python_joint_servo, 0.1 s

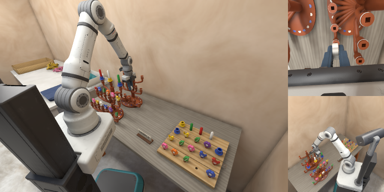R joints 13 33 115 -1 32 -75, 525 -108 178, 1 -1 -100, 89 -46 1, 12. Torso joints 594. Base. Camera -350 -426 667, 83 20 -53, 19 -98 -8
arm.servo_j([0.226, 0.567, 2.015, -0.015, 0.552, -1.308])
arm.gripper.move(0.012)
torso.move(0.594)
base.move(0.000, 0.000, 0.000)

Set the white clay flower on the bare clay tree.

arm.servo_j([0.129, 0.580, 1.961, -0.007, 0.592, -1.219])
arm.gripper.move(0.000)
